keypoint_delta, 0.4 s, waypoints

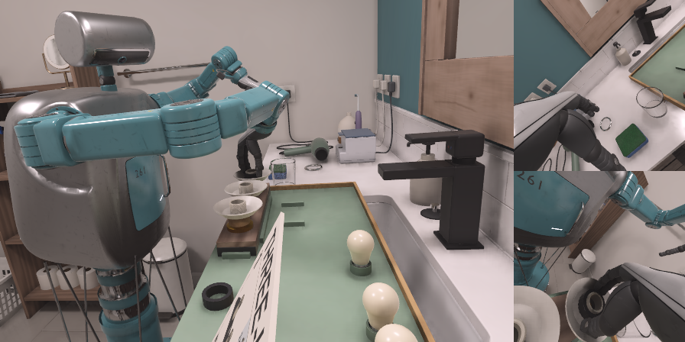R -37 257 899, 0 100 0, -50 0 87, 56, tips 15 11 124, 24 82 125, 6 82 126. L -3 141 1178, 0 100 0, -99 0 11, 96, tips 15 12 123, 21 -106 124, 4 -106 125. Base. Camera 368, -3 28 96, 100 9 0

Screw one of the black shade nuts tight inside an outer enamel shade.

R498501502535498552470500444t500500500i500500500m500500500 L500500500
